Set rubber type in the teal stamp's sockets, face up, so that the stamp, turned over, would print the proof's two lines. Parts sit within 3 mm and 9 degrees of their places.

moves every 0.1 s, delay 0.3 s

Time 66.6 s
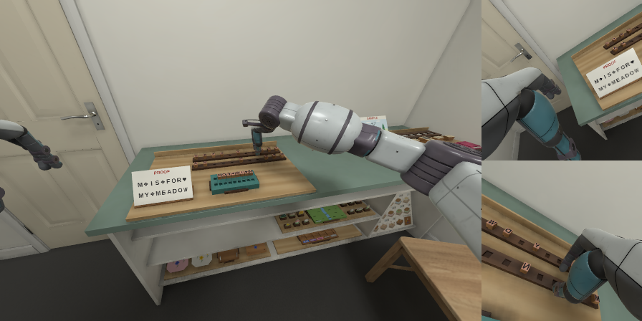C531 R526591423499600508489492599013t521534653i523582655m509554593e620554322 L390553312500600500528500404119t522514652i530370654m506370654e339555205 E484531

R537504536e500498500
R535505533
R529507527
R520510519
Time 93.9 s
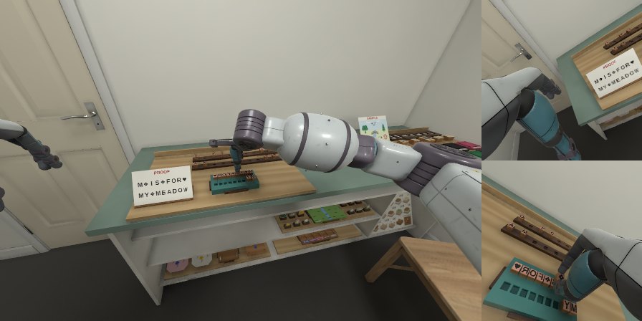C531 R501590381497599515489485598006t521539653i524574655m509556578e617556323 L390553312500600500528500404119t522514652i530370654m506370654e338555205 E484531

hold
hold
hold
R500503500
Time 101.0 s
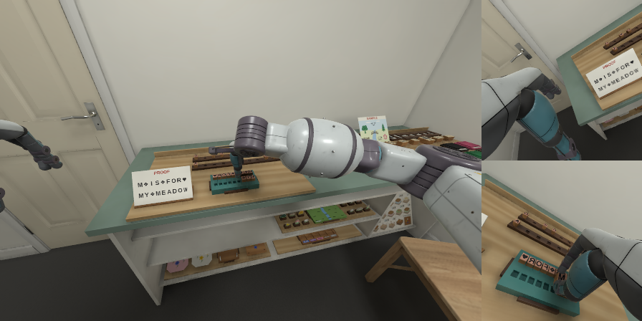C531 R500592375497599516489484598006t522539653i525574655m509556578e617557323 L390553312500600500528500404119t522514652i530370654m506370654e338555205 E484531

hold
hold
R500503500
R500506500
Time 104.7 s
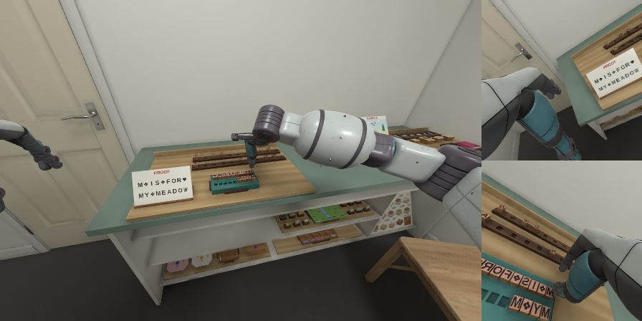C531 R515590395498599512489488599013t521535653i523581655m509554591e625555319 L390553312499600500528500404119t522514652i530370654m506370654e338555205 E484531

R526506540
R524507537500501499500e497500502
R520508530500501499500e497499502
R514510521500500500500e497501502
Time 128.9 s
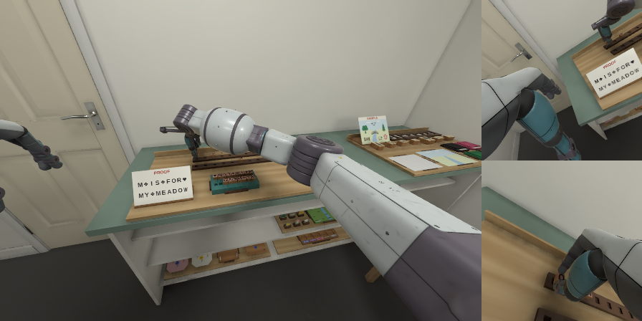C531 R447596424499600509489491599005t521539653i524574655m509555584e553554338 L390553312500600500528500404119t522514652i530370654m506370654e339555205 E484531

R531492453e546501496
R532496453500500500500m500501498e545503494
R532499452e542503493
R532502452500500499500e540504492
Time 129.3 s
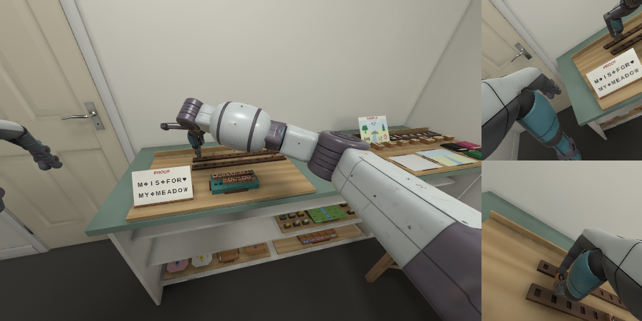C531 R457589408498599512489487599005t521539653i524574655m509555580e572554338 L390553312500600500528500404119t522514652i530370654m506370654e338555205 E484531

R532503453e538504491
R531505454500500500500e535504490
R529507456e533505489
R524510464500500500500e526506490
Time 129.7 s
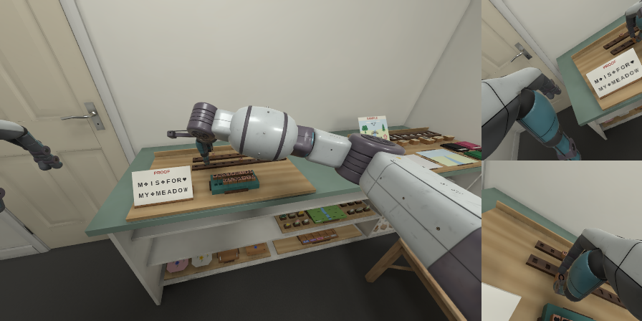C531 R469588391497599514489486598006t521539653i524574655m509556579e585555336 L390553312500600500528500404119t522514652i530370654m506370654e339555205 E484531

R517512475e517505493
R508512487
R502510495
hold
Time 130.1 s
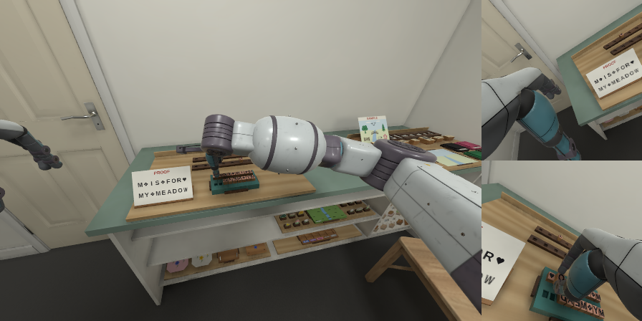C531 R481591373497599516489483598006t521539653i524574655m509556579e601558331 L390553312500600500528500404119t522514652i530370654m506370654e338555205 E484531

R500502500
hold
hold
R500503501
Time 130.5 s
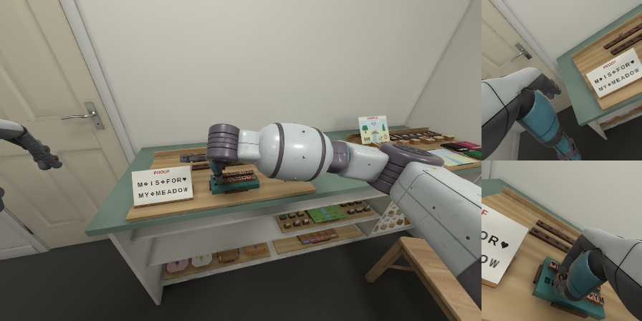C531 R483594370497599515489484598006t521539653i524574655m509556579e601559330 L390553311500600500528500404119t522514652i530370654m506370654e339555205 E484531

R501506501
R501507500
R500506500
R499505500
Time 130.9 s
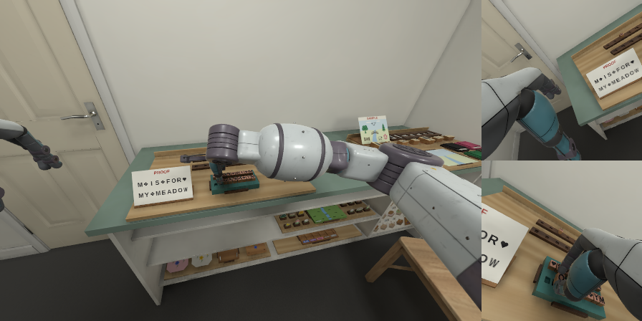C531 R483595371497599515489485598006t521539653i524574655m509556579e602560330 L390553312500600500528500404119t522514652i530370654m506370654e339555205 E484531

R500504500t502509498
R500503500
hold
hold
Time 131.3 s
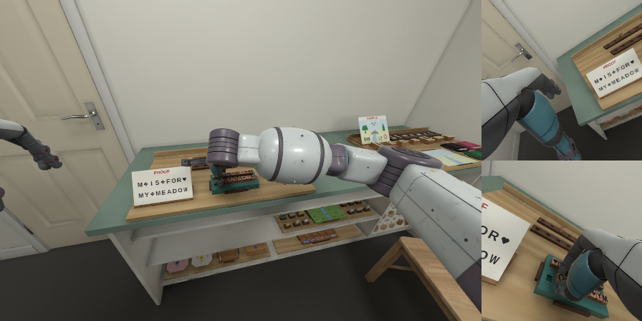C531 R483597371497599515489485598006t521539653i524574655m509556579e602561330 L390553312500600500528500404119t522514652i530370654m506370654e339555205 E484531

hold
R500500499t501505499i501496499
Rt500500499i500499500
Rt500499500i500501500
R500500499t500499500
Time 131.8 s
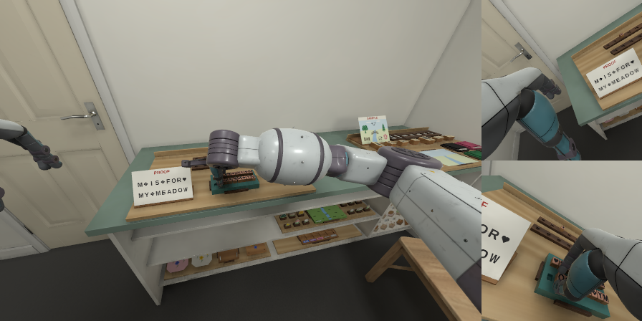C531 R483598371497599515489485598006t522539653i524574655m509556579e602561330 L390553312500600500528500404119t522514652i530370654m506370654e339555205 E484531

Rt500499500i500501499
R500499500t500499500i500501500
R500498500t500496500i499504500
R500495500t500497500i499503500
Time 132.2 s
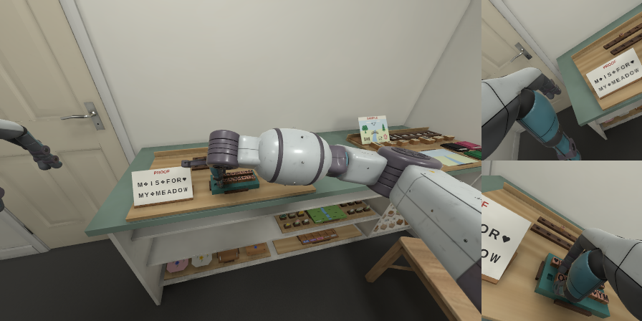C531 R483598370497599515489485598008t522537653i524576655m509556579e602561330 L390553312500600500528500404119t522514652i530370654m506370654e339555205 E484531

R500491500t500498500i499504500m500499505
R500487502t500501500
R497486512m500499510
R494487525499500499500m500500506e491490505
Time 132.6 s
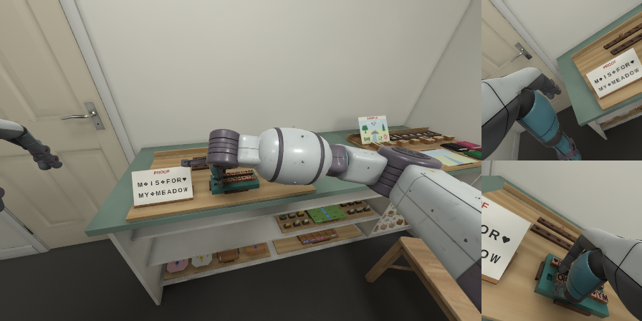C531 R483597370497599515489485598013t521534653i523579655m509556579e602561330 L390553312500600500528500404119t522514652i530370654m506370654e339555205 E484531

R490491537m500501505e487491506
R488494545499500500500m500500503e482492507
R487497548499500500500m500500503e480496507
R487499549499500500500e478497507
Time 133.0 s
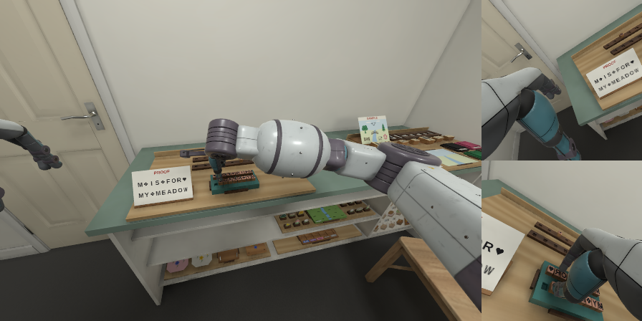C531 R481591377498599514489486598013t522535653i523581655m509554588e598557332 L390553312499600500528500404119t522514652i530370654m506370654e338555205 E484531

R487500549m500500502e476498507
R487501549500500500500m500500502e475498507
R487502550500500500500e472498507
R486503549500500500500e471498506
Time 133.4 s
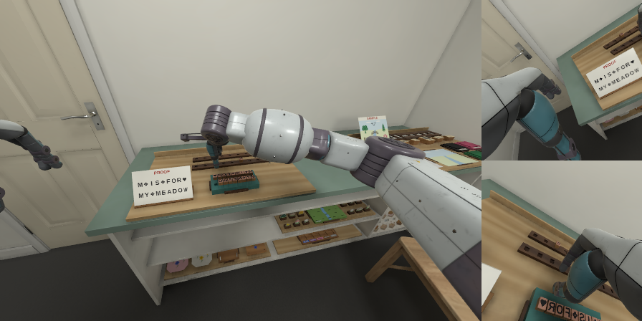C531 R477590394499599512489488599013t522535653i523581655m509554591e591556334 L390553312499600500528500404119t522514652i530370654m506370654e339555205 E484531

R487505547500500500500e470499505
R488507544500500500500e470500504
R491509536500500501500e475502503
R494512525500500501500e482504502
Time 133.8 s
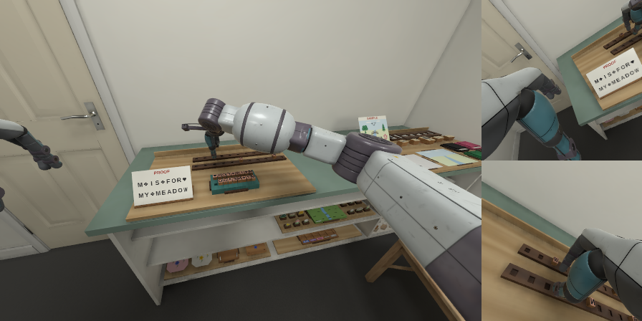C531 R471590414499599510489490599013t522535653i523581655m509554593e580554337 L390553312499600500528500404119t522514652i530370654m506370654e339555205 E484531

R497515513
R499516505501500500500
R500516501
R500514500
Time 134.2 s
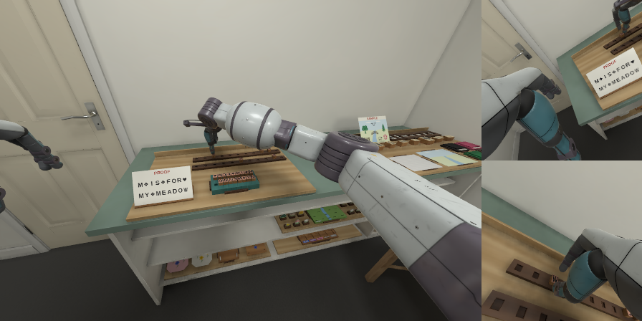C531 R467594429499600508489492599013t522535653i523581655m509554593e569555338 L390553312499600500528500404119t522514652i530370654m506370654e339555205 E484531

R500509499
hold
hold
R500500500
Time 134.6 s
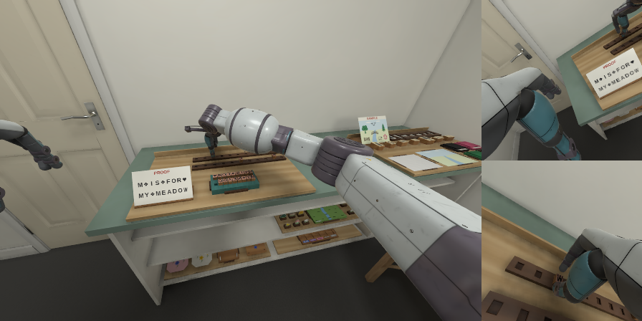C531 R467600430499600509489491599013t522535653i523581655m509554593e568558338 L390553312499600500528500404119t522514652i530370654m506370654e338555205 E484531

Ri500498500
Rt500504500i501495500
Ri501495500
Ri501495500
Rt500503500i501495500
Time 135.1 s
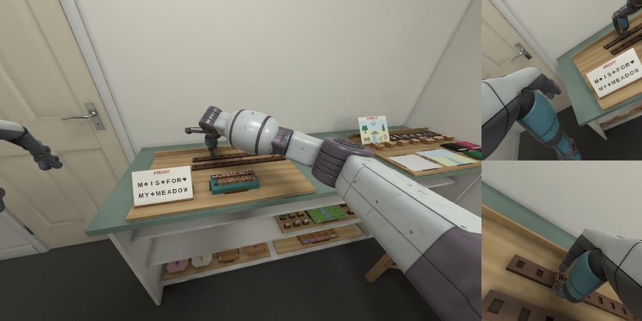C531 R467601430499600509489491599011t522536653i523580655m509554593e568558338 L390553312500600500528500404119t522514652i530370654m506370654e339555205 E484531

Rt500501500i500498499
Rt500505499i500495498m500500498
Rt501509497i501492497m500499496
Rt501510497i502491497
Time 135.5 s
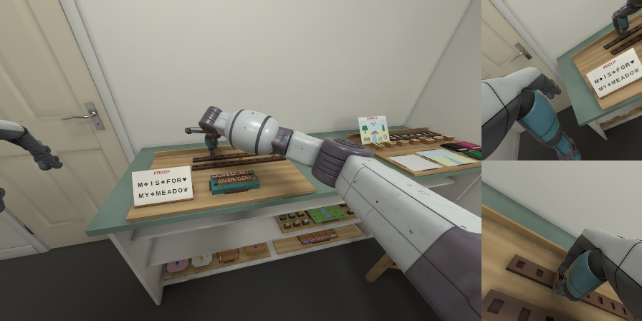C531 R467601430499600509489491599007t522538653i524576655m509554593e568558338 L390553312500600500528500404119t522514652i530370654m506370654e338555205 E484531

R500496500i502490497m500500496
R500490499m500500496
R501482493i501491498m500500496
R503477485501500500500m500500496e512489500
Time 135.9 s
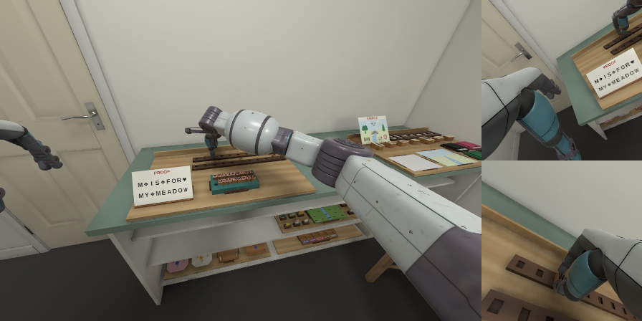C531 R467601430499600509489491599005t522539653i524575654m509554589e568558338 L390553312500600500528500404119t522514652i530370654m506370654e339555205 E484531

R506476471e521489499
R508479458501500500500m500500496e527493497
R510487451501500500500e529498496
R510492449501500500500m500500497e529500495
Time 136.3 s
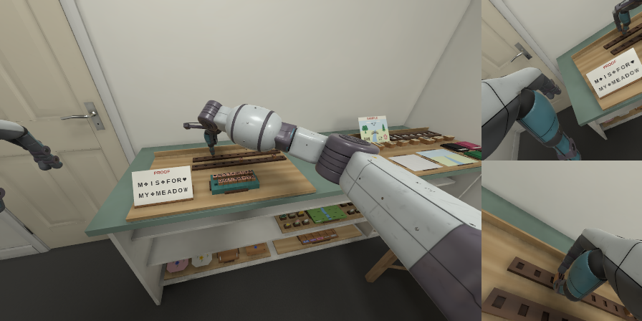C531 R468594426499599510489490599005t522539653i524575655m509554584e570556338 L390553312500600500528500404119t522514652i530370654m506370654e339555205 E484531

R509497447500500500500m500501498e525501495
R509498447500500500500e524502494
R510501447500500500500e521503494
R510503447500500500500e520505494
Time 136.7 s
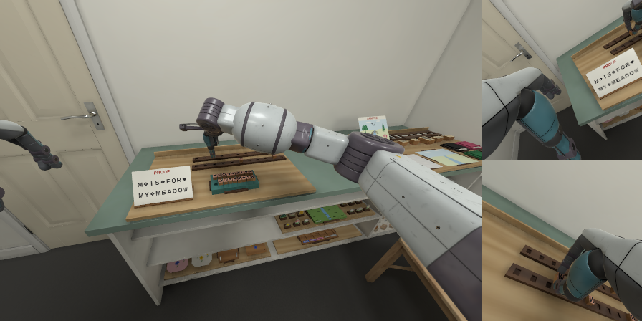C531 R471588406498599513489487599005t522539653i524575655m509554580e582554336 L390553311500600500528500404119t522514652i530370654m506370654e338555205 E484531

R509506448e516505495
R508508452500500500500e514506495
R507511462e510506496
R505512473500500500500e506506497
